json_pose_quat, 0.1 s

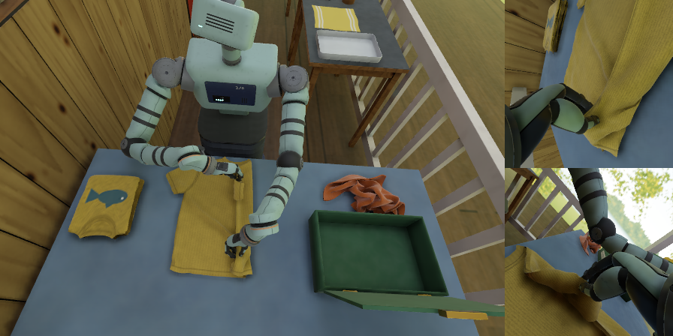R 410 42 881, 0 34 -94, -1 94 34, 0, tips 14 37 103, 19 48 105, 4 45 104. L 680 75 849, 37 16 -91, 9 97 21, 0, tips 14 -35 103, 18 -48 105, 3 -48 104. Base. Camera 875 85 1697, -53 2 -85, -5 100 5
{"right": {"position": [0.410, 0.042, 0.881], "rotation": [0.001, 0.005, -0.985, -0.172], "gripper": 0.000, "thumb": [0.014, 0.037, 0.103], "index": [0.019, 0.048, 0.105], "middle": [0.004, 0.045, 0.104]}, "left": {"position": [0.680, 0.075, 0.849], "rotation": [0.184, 0.065, 0.976, 0.095], "gripper": 0.000, "thumb": [0.014, -0.035, 0.103], "index": [0.018, -0.048, 0.105], "middle": [0.003, -0.048, 0.104]}, "base": [0.000, 0.000, 0.000]}

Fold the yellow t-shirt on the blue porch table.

{"right": {"position": [0.410, 0.040, 0.879], "thumb": [0.015, 0.049, 0.097], "index": [0.017, 0.037, 0.101], "middle": [0.004, 0.042, 0.102]}, "left": {"position": [0.679, 0.074, 0.849], "rotation": [0.181, 0.062, 0.977, 0.099], "gripper": 0.001, "thumb": [0.015, -0.049, 0.097], "index": [0.017, -0.036, 0.100], "middle": [0.004, -0.044, 0.102]}}
